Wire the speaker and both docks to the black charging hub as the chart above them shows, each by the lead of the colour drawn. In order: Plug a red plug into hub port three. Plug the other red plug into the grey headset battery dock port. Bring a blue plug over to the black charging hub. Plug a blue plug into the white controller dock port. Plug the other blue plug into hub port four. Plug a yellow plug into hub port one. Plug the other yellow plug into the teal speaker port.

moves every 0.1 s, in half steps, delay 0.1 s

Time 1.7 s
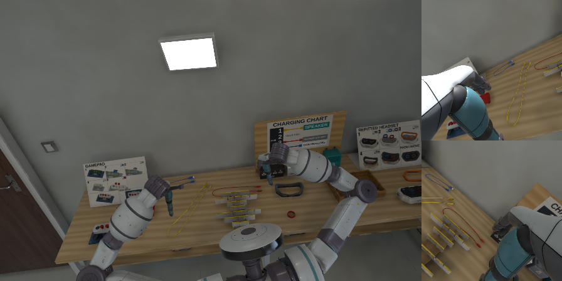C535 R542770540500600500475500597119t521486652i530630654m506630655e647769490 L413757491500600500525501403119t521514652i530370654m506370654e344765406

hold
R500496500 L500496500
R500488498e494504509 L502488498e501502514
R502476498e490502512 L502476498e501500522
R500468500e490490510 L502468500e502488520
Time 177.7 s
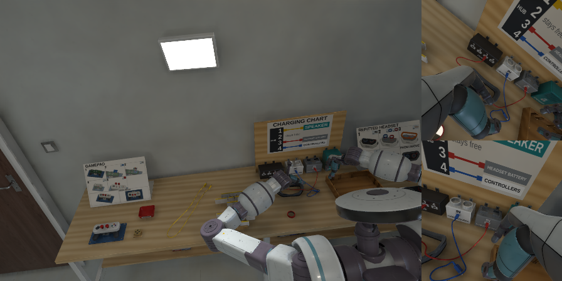C535 R644812574476597500511503599027t521526653i522592655m509554592e741754468 L591800551585550518546448428020t521470653i523414655m509446593e468779454

R452546486495532477500t500509500i501489500e434512557 L439452492476480483500e466468476
R450544486495532477500t500500499i500498500e427512558 L439452492474478483500
R452542488497530478500t501504499i501495499m500500498e422514557 L441450494476480485500
R461538488496526480500t500500501i500499500m500500501 L452462494481484488500
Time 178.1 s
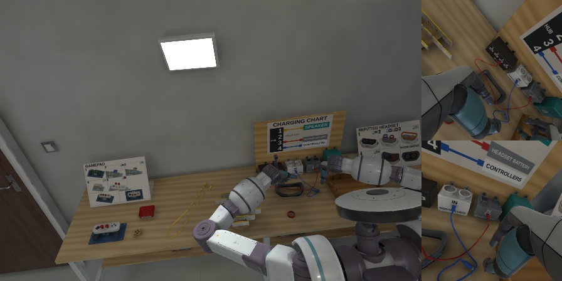C535 R634822571491600501535502594016t521532653i523583655m509554592e728758479 L578789550587543524549430447020t521470654i523414655m509446593e461773449

R474528491497518484500t500502501i500497501 L466472495486488491500
R487514497498510492500t500503501i500499501 L483484497
Rt500504499i500497499m500500499
Rt500502500i500499500m499500500
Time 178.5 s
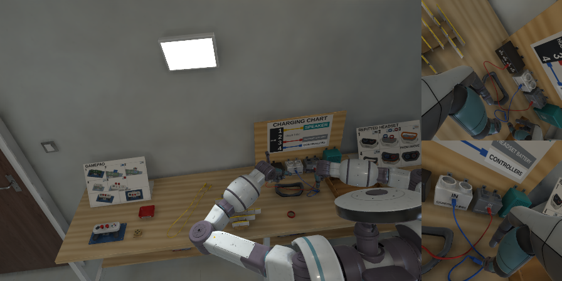C535 R630827570499600501546499589011t522535654i523580655m509554593e717760486 L571784549588540526548424457020t521470654i523414655m509446593e457770446

L502500500498500500500
hold
hold
R496508499t500501500i500499500
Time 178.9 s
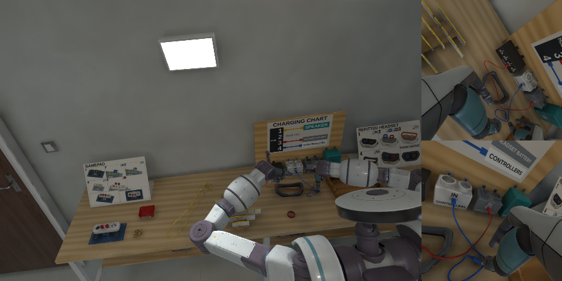C535 R630827570500600501546500589010t522536654i523580655m508554593e717760486 L572784549588540526548423458020t521470654i523414655m509446593e457770446

R494516499
R489526498500498498500
R485532499
R485528499500498500500
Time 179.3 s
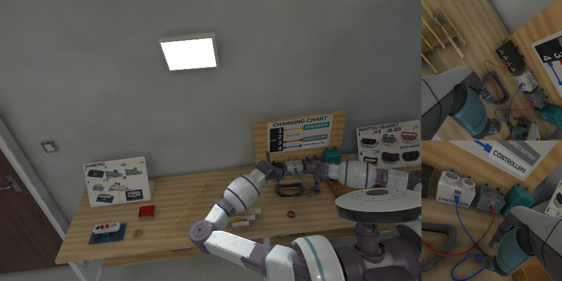C535 R628831569500600500545500589009t522537654i523579655m508554593e716762487 L572784549588540526548423457020t521470654i523414655m509446593e457770446

R490520500
hold
R500504500 L500500500
hold
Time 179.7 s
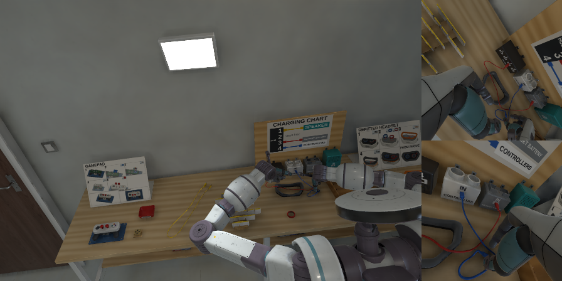C535 R626834570500600500544500590009t522537654i523579655m508554593e714765487 L572784549588540526548423457020t521470654i523414655m509446593e457770446

hold
Rt499502500i500498500
R500504500t500504499i501495499m500500499
R502510498t499502500i500498500m501500500e500496500
R502512498t500501500
R500510500
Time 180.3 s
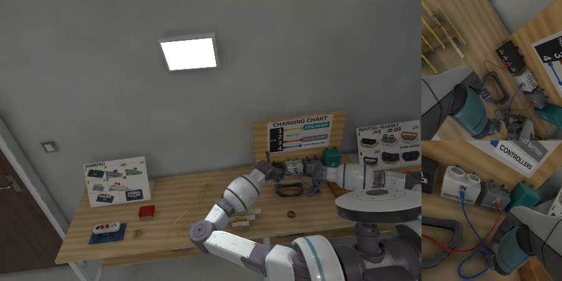C535 R627836569500600500544500590004t521540653i524575655m508554592e714765487 L572784549588540526548423457020t521470654i523414655m509446593e457770446

R500514498498500500500
R502512500
R502510500
R502508500
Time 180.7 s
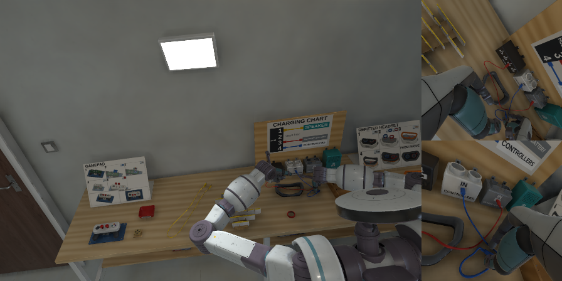C535 R627838569500600500544500590005t521539653i523577655m509554593e714765487 L572784549588540526548423457020t521470654i523414655m509446593e457770446

R502508500
R502510500
R502510500
R502510500
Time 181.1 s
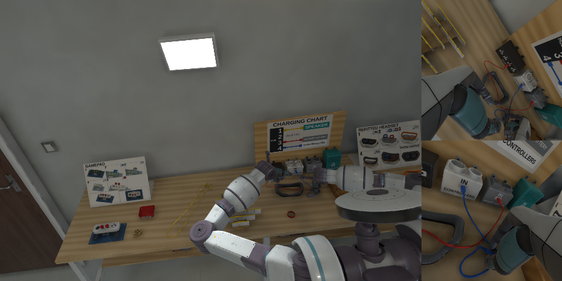C535 R627840569500600500544500590005t521539653i523577655m509554593e714766487 L572784549588540526548423457020t521470654i523414655m509446593e457770446

R500508500
R500508500
R500500500
hold
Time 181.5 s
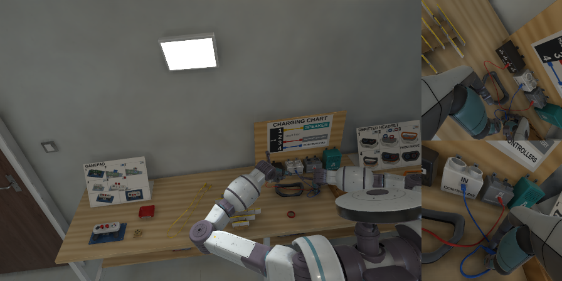C535 R627841569500600500544500590005t521539653i524576655m509554593e714767486 L572784549588540526548423457020t521470654i523414655m509446593e457770446

hold
hold
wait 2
R502500498
R505498497
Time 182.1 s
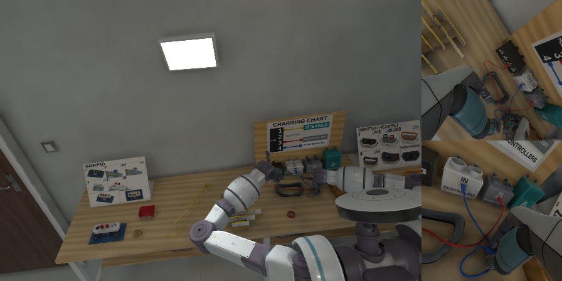C535 R627841569500600500544500590005t521539653i523576655m509554593e714767486 L572784549588540526548423457020t521470654i523414655m509446593e457770446

R507500496
R507500496
hold
hold
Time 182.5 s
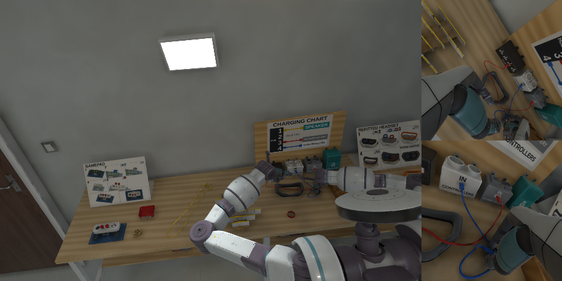C535 R629841568500600500544500590005t521539653i523576655m509554593e715767486 L572784549588540526548423457020t521470654i523414655m509446593e457770446

hold
Rt500504500i501495500
R500500498t500505500i501494500
Rt500505500i501493500
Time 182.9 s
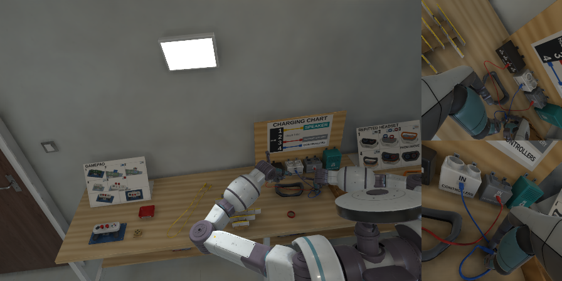C535 R629841568500600500544500590004t521540653i524576655m509554593e715767486 L571784549588540526548423457020t521470654i523414655m509446593e457770446

Rt500502499i500497499
Rt500507498i501491497m500500499
Rt501513496i502487495m500499496
Rt502515496i503484495
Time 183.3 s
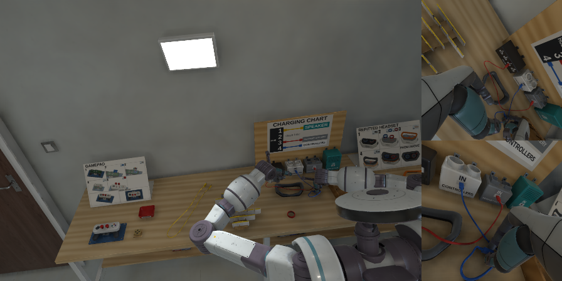C535 R629841568500600500544500590000t521544653i524570655m509554592e715767486 L572784549588540526548423457020t521470654i523414655m509446593e457770446

Rm500500496
Rm500500496
Rm500500496
Rt502514496m500500496
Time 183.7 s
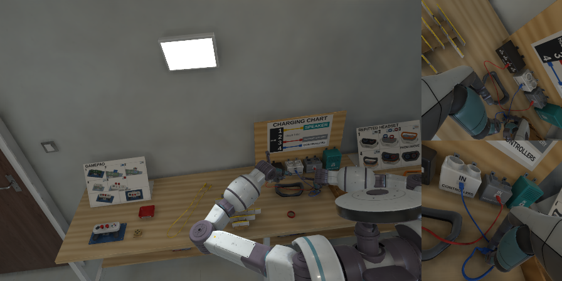C535 R629841568500600500544500590000t521546653i525569655m509554587e715767486 L572784549588540526548423457020t521470654i523414655m509446593e457770446

hold
Rm500500496
R498498502
R493496504m500500497
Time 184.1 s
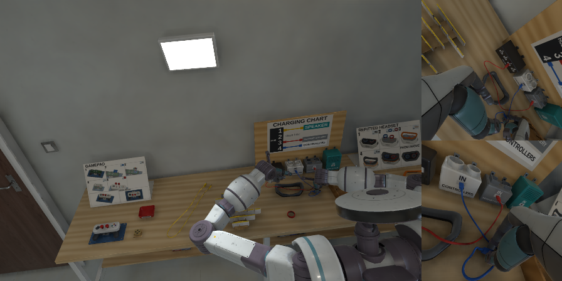C535 R629841568500600500544500590000t521546653i525570655m509554583e715767486 L572784549588540526548423457020t521470654i523414655m509446593e457770446

R487492507m500501498
R483486508
R484472510
R484456510m500501499
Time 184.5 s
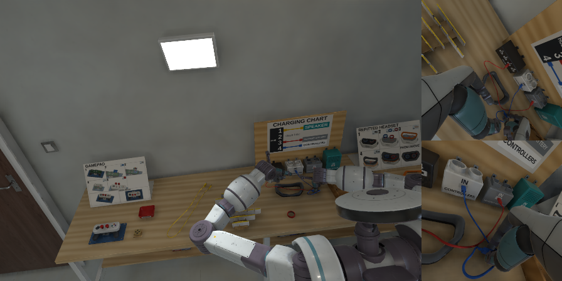C535 R626839569500600500544500590000t521546653i525570655m509555580e713767487 L572784549588540526548423457020t521470654i523414655m509446593e457770446

R484450503504494501500e499474506 L500510498502498500500
R481454496509486502500 L501532494503494497500
R479460490513480503500 L511548496505492495500
R477468487518474506500 L527552502505492495500
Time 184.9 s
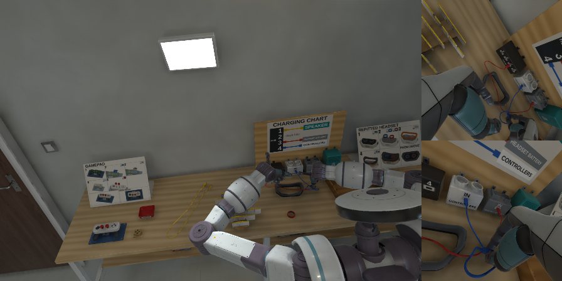C535 R622830570499600503540498592000t521546653i525570655m509556579e713763488 L572787549588539528548423457020t521470654i523414655m509446593e457771444

R477470487520470506500 L544542513503494497500
R477474487520470506500 L557534519
R477474487522470508500e536494478 L555526519e536520535
R474474485522468508500 L544518515e531512530
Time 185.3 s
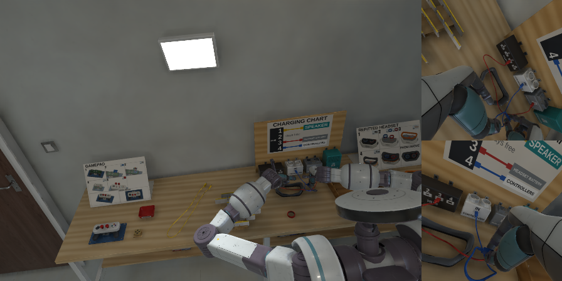C535 R617823568494599516520486597000t521546653i525570655m509556579e720762484 L580796551587537532548423457020t521470654i523414655m509446593e462779447

R474472485520468508500 L526508509e520508518
R476472485520470508500 L511504504e508504507
R476474485522470508500
R477474487522468508500
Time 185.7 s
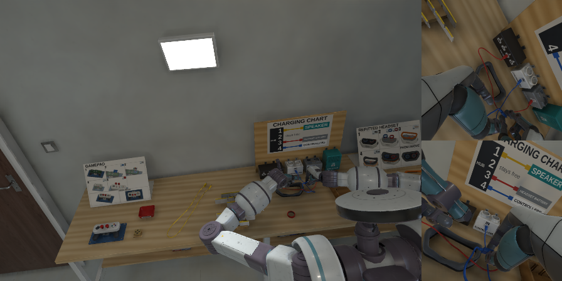C535 R611817565484595528499471596000t521546653i525570655m509556579e727761480 L586799553587537533548423457020t521470654i523414655m509446593e467781452

R475474487520468508500
R477474487520468508500
R477474487522468508500
R477474488522470508500e522504479
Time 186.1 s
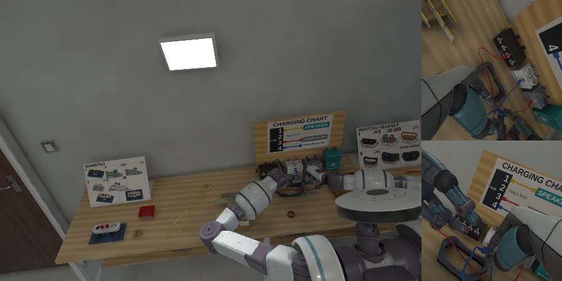C535 R605811562472589538479456588000t521546653i525570655m509556579e732762475 L586799553587537533548423457020t521470654i523414655m509446593e467781452

R477476487520468508500
R477474488520468508500
R479478490518472506500
R484482493513478505500
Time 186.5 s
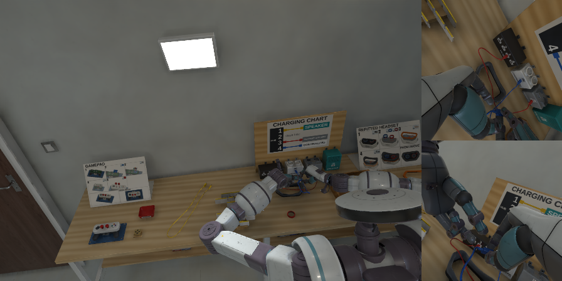C535 R600805560459581543463442573000t521546653i525570655m509556579e736763471 L586799553587537533548423458020t521470654i523414655m509446593e467781452

R491490496509486504500
hold
hold
hold
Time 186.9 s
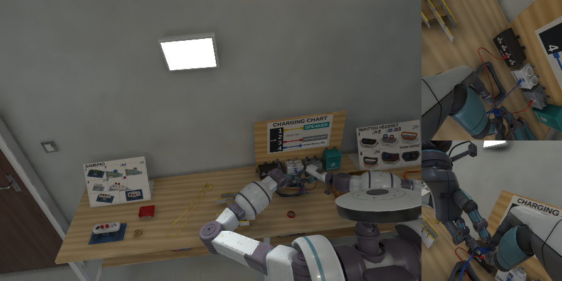C535 R597802559453577544457437564000t521546653i525570655m509556579e737765469 L586799553587537533548423458020t521470654i523414655m509446593e467781452

hold
L503504503505502503500t500496499i500503499
L508508509512504508500t501492499i501507499m500500499
L512510510512506510500t500497500i500502500m500499500
